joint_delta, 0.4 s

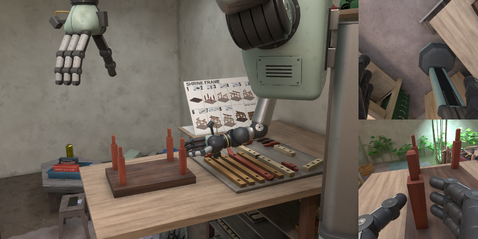R joints 33 63 -110 97 51 18 147, 438 -210 120, 70 69 -16, 70 -71 -4, 32, tips 0 -26 145, 23 25 147, 0 24 147, -23 24 147. L joints -15 138 28 121 -66 41 -121, 430 316 485, 0 0 -100, 0 -100 0, 126, tips 0 76 145, 23 -74 147, 0 -74 147, -23 -74 147. Torso joints 928. Base. Camera -80 901 559, 43 -87 -24, -90 -44 -3

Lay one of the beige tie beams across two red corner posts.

R539611480571422503411502t500499500i500501500m500501500r500501500 B500500500
